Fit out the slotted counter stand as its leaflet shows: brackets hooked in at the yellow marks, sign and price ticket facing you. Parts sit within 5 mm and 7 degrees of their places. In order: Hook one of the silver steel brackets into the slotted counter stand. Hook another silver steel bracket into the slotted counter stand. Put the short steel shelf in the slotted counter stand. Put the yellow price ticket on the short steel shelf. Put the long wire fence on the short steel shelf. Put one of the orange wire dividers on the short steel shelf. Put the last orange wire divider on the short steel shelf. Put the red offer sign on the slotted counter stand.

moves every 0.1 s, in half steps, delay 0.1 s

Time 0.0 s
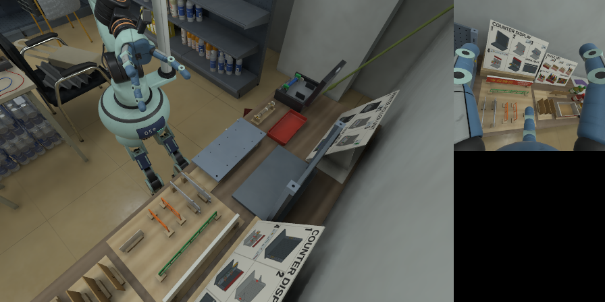C555 R464591362550531419415503448142t500418647i571541647m429541647e391556487

hold
B500501500
B499505500
B497511500
B496516500
B495521500
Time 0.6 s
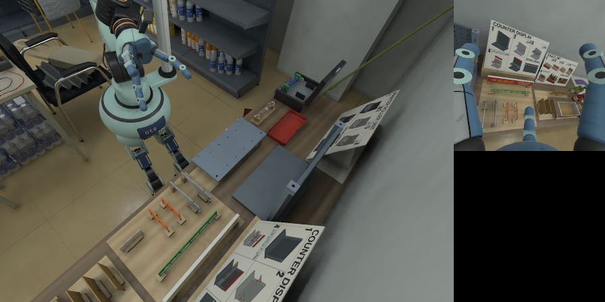C555 R465591364550531419415503448142t500418647i571541647m429541647e394556491

B494525500
B493528500
B492531500
B491534500
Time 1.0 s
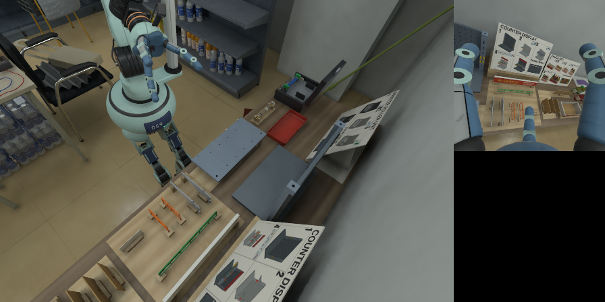C555 R472591373550531419415503448142t500418647i571541647m429541647e401556501

B491536500
B491536500
B491536499
B491535499
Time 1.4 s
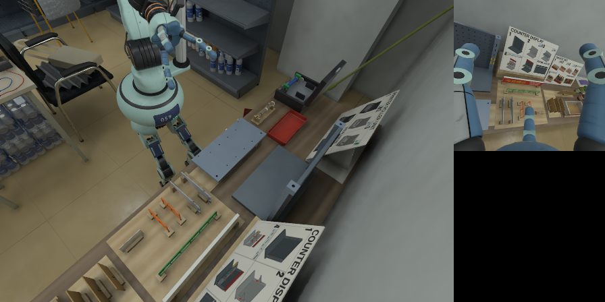C555 R482591387550531419415503448142t500418647i571541647m429541647e410556514

B491534500
B492531500
B493529500
B494525500
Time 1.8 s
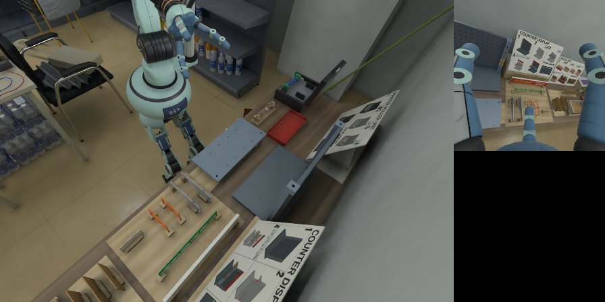C555 R490591399550531419414503448142t500418647i571541647m429541647e419556526

B494521500
B495516500
B497512500
B499506500
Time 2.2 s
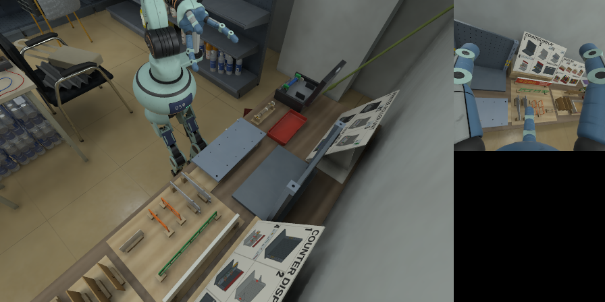C555 R495591407550531419414503448142t500418647i571541647m429541647e423556533

hold
hold
hold
hold
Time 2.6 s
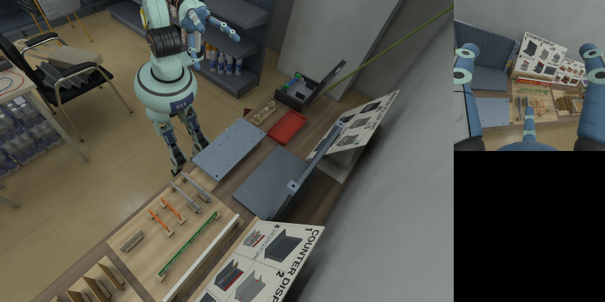C555 R496591407550531419414503448142t500418647i571541647m429541647e423556533

hold
hold
hold
hold
R503502496499498506500
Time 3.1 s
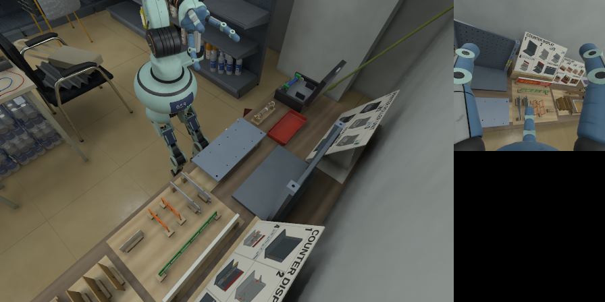C555 R496591407550531419414503448142t500418647i571541647m429541647e423556533

R506508487496494515500
R509514475493490525500
R513520464490484536500
R517530458488480546500
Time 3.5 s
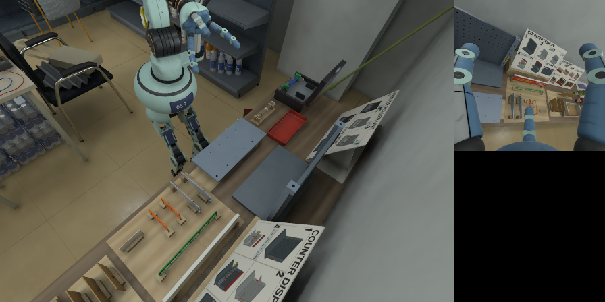C555 R498594402550536421420485442142t500418647i571541647m429541647e428553528

R515540448485474554500
R512548440486468560500
R509560432484462567500
R505572429485456571500
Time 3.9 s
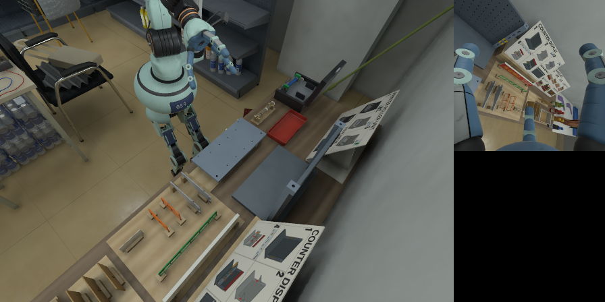C555 R500605390548550428452447430142t500418647i571541647m429541647e439549512

R496582426485452573500
R488588427487446570500
R481598428489442568500
R473602435492440564500
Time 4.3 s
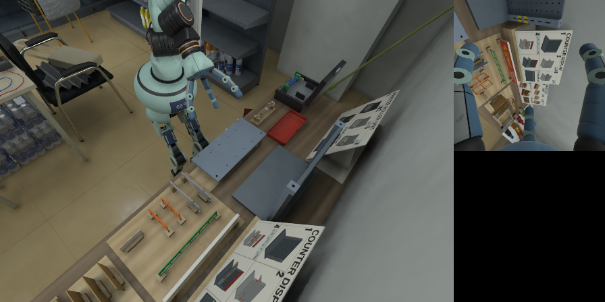C555 R498625374543569442515431430142t500418647i571541647m429541647e449548488

R464608440494436559500
R459606447497436553500
R456602455498440547500
R453596466499442540500
